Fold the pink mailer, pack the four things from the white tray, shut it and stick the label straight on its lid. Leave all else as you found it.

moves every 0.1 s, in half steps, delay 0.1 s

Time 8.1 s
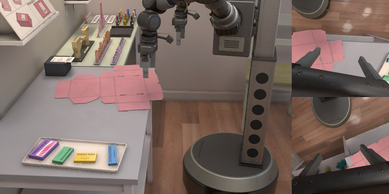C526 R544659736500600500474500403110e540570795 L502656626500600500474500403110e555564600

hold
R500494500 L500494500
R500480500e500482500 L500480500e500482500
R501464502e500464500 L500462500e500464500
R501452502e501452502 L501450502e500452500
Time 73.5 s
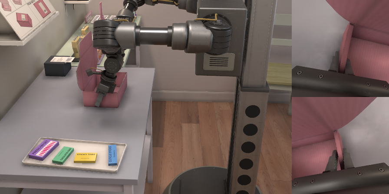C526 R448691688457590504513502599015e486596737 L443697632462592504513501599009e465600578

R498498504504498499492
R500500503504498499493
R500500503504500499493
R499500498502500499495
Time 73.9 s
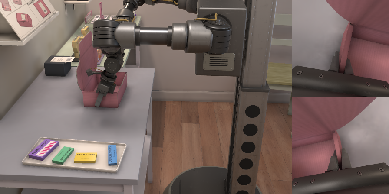C526 R448691689458590505513500599009e486596737 L443697632461592504513501599009e465600578

hold
hold
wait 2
R499500498500498500509
hold
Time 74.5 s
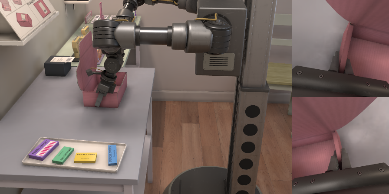C526 R448690689458590506513500599008e486596736 L443697632461592504513501599009e465600578

R499502498500498497500
R500506500
R502512499499500496500
R504522499
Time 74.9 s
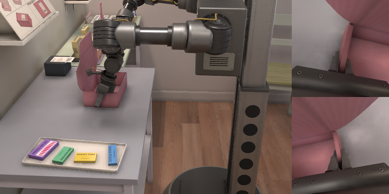C526 R448691689458591506512499599009e486596736 L443697632462592504513501599009e465600578

R506532498
R506538498
R504538499
R504536499
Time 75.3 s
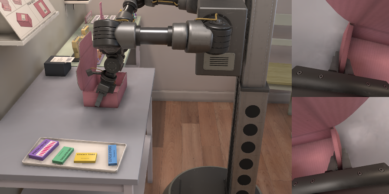C526 R449695689459591506513500599009e486599736 L443697632462592504513501599009e465600578

R502534499
R500530500
R500530500
hold
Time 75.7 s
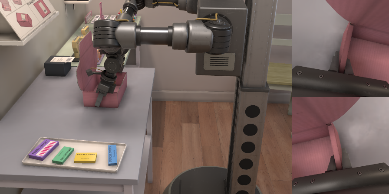C526 R450697689461592505513500599009e486601736 L443697632462592504513501599009e465600578

hold
hold
hold
R500518500502498506516 L496510501499498506517
R501510502502500506500 L497506502
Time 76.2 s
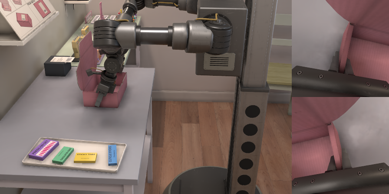C526 R450697689462592506513499599009e485601736 L443697632462592504513501599009e465600578

R504504502 L497500502501500504500
R508492501503502508500 L498490504
R513466501e500468493 L504464502501500504500
R516434498499500506500e505444504 L514436500502500503500e504446495
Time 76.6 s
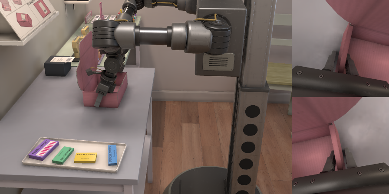C526 R451696689461592506514499599025e485598735 L443695632461592505513501599026e465598577

R523410501e512428514 L523414494e506428488
R532406507499500498504e517426517 L528408488502500499504e510426483
R540420525498500484500e528432536 L531420471498500487500
R545436542495504472474 L530440449496500473540
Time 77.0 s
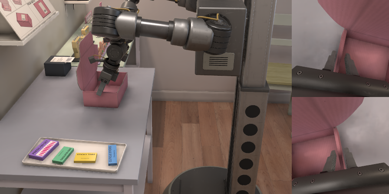C526 R458676691463593505513500599026e489583740 L449676629463593506514499599030e467583573

R536452548481522477500 L509466427494498467540
R521464544467544484500 L489486415497494468534
R510472542459560490500 L473500421499480478500
R502478538459562495500 L465506434499464491500
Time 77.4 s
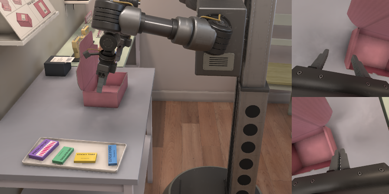C526 R463667699475597495535514593000e501580759 L449671615481598503510499600078e469580556

R500488524474540499500 L458508437499456498500
L453508430500454500500
R499500498499502498500 L449508421500454500500e509502464
L446508418500454500500e508504470
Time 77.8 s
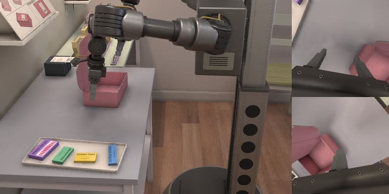C526 R463665703474596486556527579000e506582766 L439672599484599497474499597078e471582549

L446506421498456501500
L446506421498456501500
L446506423498456501500
L446508421498454501500
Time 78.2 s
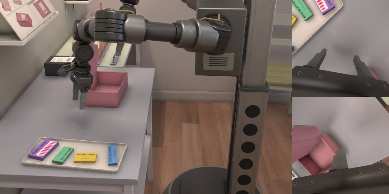C526 R463665703474596486556526579000e506582766 L429673584485599492448499585078e472584544

L446508418500454500500
L448506419500456500500
L447504422498456501500
L448506424498456501500
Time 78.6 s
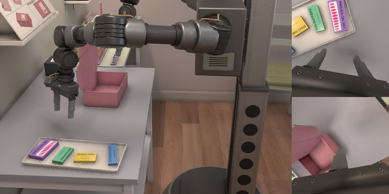C526 R463665703474596486556526579000e506582766 L417675567489599487423500563078e471588543

L447506422498456501500
L449506425500458503500
L468504454500474503500
hold
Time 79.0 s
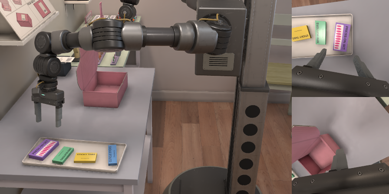C526 R463665703474596486556526579000e506582766 L407676551493599485407499537078e469593549

hold
hold
L500500500500500500500
hold
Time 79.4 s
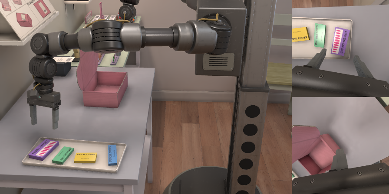C526 R463665703474596486556526579000e506582766 L406676550493598484407499535078e469593549

hold
R503498500
hold
hold
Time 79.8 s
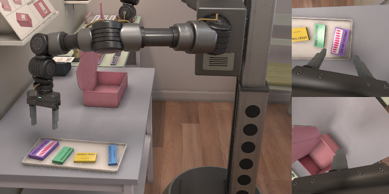C526 R463665703474596486556526579000e506582766 L406676550493599484406499535078e469593550

hold
L501536492500498500497
L502572486
L502582486
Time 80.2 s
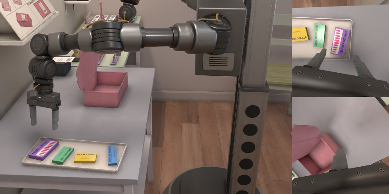C526 R463665703474596486556526579000e506582766 L407681550494599484406499535078e468598549

L500570490500500500497
L499554496
L500540500
L501522502
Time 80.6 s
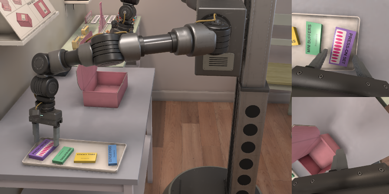C526 R463665703474596486556526579000e506582766 L407695548494599484406500534072e468606551

hold
hold
L500500500500500500497
hold
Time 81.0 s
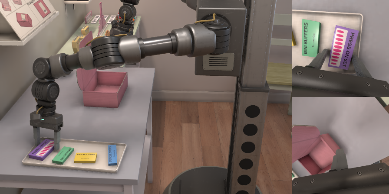C526 R463665703474596486556526579000e506582766 L407697548494599484406500534072e468607551

hold
L498500501500500500497
hold
L500500500500500500497
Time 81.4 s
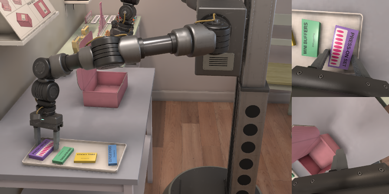C526 R463665703474596486556526579000e506582766 L406697548494599484406500534066e468607552

hold
L500500500500500500497
hold
L500500500500500500497
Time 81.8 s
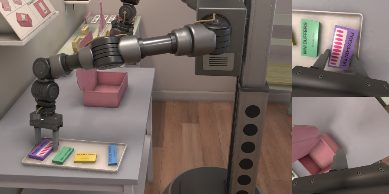C526 R463665703474596486556526579000e506582766 L406697548494599484406500534060e468607552

hold
L500498500500500500497
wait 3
L500500500
L500502500
hold
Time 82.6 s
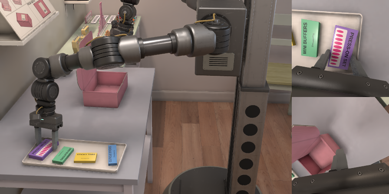C526 R463665703474596486556526579000e506582766 L406697548494599484406500534057e468608552

hold
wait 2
L500460500e501464492
L500420500
L502400503
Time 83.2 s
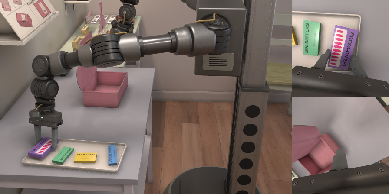C526 R463665703475596486556526579000e506582766 L406687548494599484406500535057e468601550

L510410510500502500500
L517428524500510500500
L526446540500522500500
L539466558500536500500e516454471
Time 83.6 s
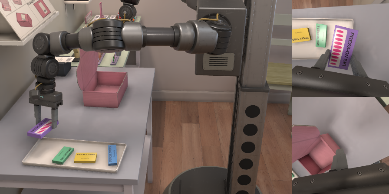C526 R463665703475596486556526579000e506582766 L410674553492598485409499542057e470589545

L549482576500546500500e515456480
L559494586500550500500e510464490
L560500592500550500500
L560502592500550497500
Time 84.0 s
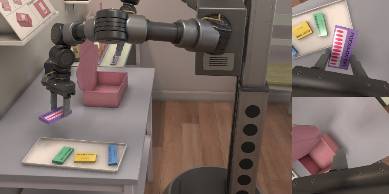C526 R463665703474596486556526579000e506582766 L421671570486598488429499570057e473582542

L560500592500550497500
L560498592502550499500
L560498592502550499500
L560500592502550499500
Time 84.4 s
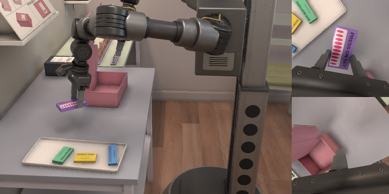C526 R463665703474596486556526579000e506582766 L434671589484598493459500591057e472580546

L559500593500550500500e490488544
L557502590500550500500e490486549
L553500588502550499500
L549502590502546499500
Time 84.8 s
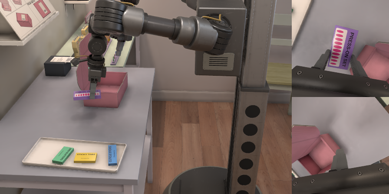C526 R463665703475596486556526579000e506582766 L446671609482598500496499600057e470577556

L543504592500538500500
L535508601500522500500
R500500500 L525510607
L516512609e497508606
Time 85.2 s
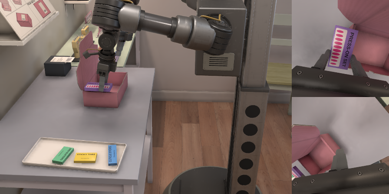C526 R463665703474596486556526579000e506582766 L453673633483598503514500599057e468579573

L511514602
L507508561
L502502520
L499498498
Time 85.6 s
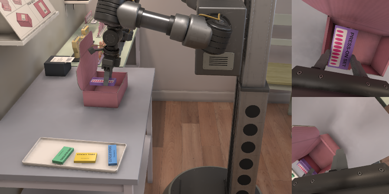C526 R463665704474596486556526579000e506582766 L455675644483598503513500599057e468580587

hold
hold
hold
L501498502
